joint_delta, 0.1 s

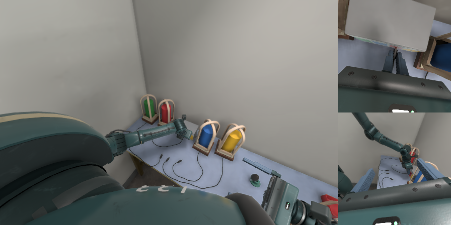R joints -10 37 -12 119 -66 57 -104, 330 -85 274, 14 99 -7, 90 -10 43, 110. L joints 30 28 -48 82 23 -64 -139, 544 197 55, 45 0 -89, 1 -100 0, 10. Torso joints 459. Base. Head 31 42. Camera 100 44 675, 64 39 -67, 52 -85 0

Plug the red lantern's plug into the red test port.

R502499499498500500501500 L510494500481501510493490 B500500500
